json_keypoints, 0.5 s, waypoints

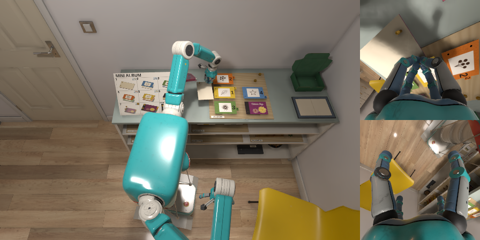R 318 -157 266, 0 0 -100, 0 100 0, 126, tips 0 -73 123, 72 0 123, 0 72 123, -72 0 123. L 206 667 105, -6 -5 -100, -46 89 -2, 0, tips 0 6 123, 6 0 123, 0 -6 123, -6 0 123. Base. Camera 198 -390 1327, -10 50 -86, 98 18 -1
{"right": {"points": [318.2, -157.1, 385.6, 318.2, -230.2, 265.6, 317.8, -84.1, 265.6], "thumb": [0.0, -72.6, 123.2], "index": [72.4, 0.0, 123.3], "middle": [0.0, 72.4, 123.3], "ring": [-72.4, 0.0, 123.3]}, "left": {"points": [213.3, 672.9, 224.6, 201.9, 675.9, 104.7, 211.0, 658.1, 105.1], "thumb": [0.0, 6.4, 122.7], "index": [6.1, 0.0, 122.7], "middle": [0.0, -5.6, 122.8], "ring": [-5.8, 0.0, 122.8]}, "base": [0.0, 0.0, 0.000]}

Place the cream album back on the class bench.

{"right": {"points": [318.0, -157.0, 385.7, 318.0, -230.0, 265.7, 317.7, -83.9, 265.7]}, "left": {"points": [186.0, 657.2, 196.6, 177.0, 658.1, 76.5, 178.4, 638.0, 77.9], "thumb": [0.0, -8.1, 113.2], "index": [-15.9, 3.0, 106.7], "middle": [2.0, 15.4, 107.8], "ring": [15.2, 3.0, 106.8]}, "base": [0.1, 0.0, 0.000]}
